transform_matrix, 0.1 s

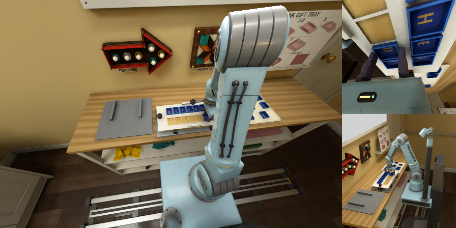R 398 -89 66, -1 1 -100, 100 -1 -1, 49. Base. Camera 13 175 614, 59 -8 -80, -13 -99 0
matrix: 0.008 1.000 -0.014 0.398 1.000 -0.007 0.008 -0.089 0.008 -0.014 -1.000 0.066; gripper: 0.049
base: 0.000 0.000 0.000

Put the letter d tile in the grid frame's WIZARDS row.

matrix: 0.009 1.000 -0.015 0.398 1.000 -0.009 0.008 -0.089 0.008 -0.015 -1.000 0.065; gripper: 0.065
